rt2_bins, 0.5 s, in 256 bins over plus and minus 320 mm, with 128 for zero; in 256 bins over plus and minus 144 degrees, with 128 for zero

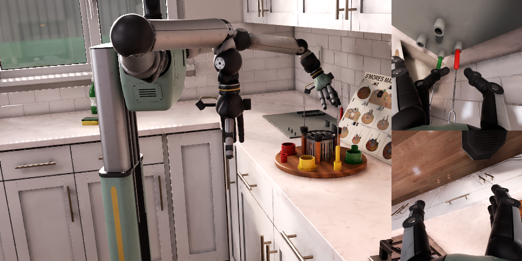R 339 -357 193, 0 0 -100, 0 100 0, 126, tips 0 -75 145, 23 74 147, 0 74 147, -23 74 147. L 740 538 110, 51 -24 -83, 38 92 -3, 28, tips 0 24 145, 23 -100 131, 0 -22 146, -23 -98 133. Base. Camera 455 -1612 573, -16 95 -26, 99 15 -7

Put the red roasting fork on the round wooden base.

0 128 128 128 128 128 128 0 128 128 128 128 128 128 128 128 128 128 128 128 131 127 123 128 128 128 198 128 128 128 128 128 128 128 128 128 128 128 128 128 128 128
